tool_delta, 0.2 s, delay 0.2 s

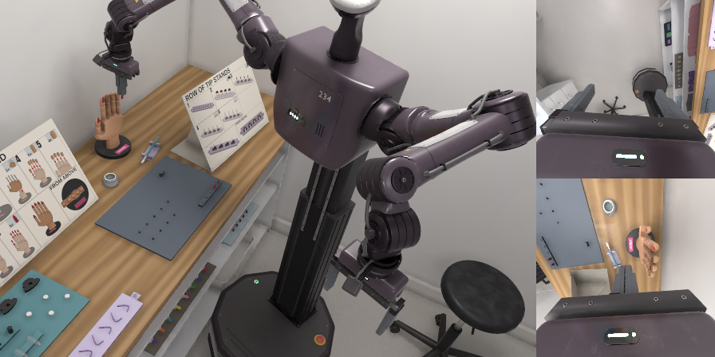R -338 942 1398, 0 100 -1, -88 0 47, 1. L 276 739 512, 0 100 0, -72 0 70, 110. Base. Camera 2064, 10 66 74, 99 -15 0

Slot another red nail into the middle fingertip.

R501556499500500501499 L501501500
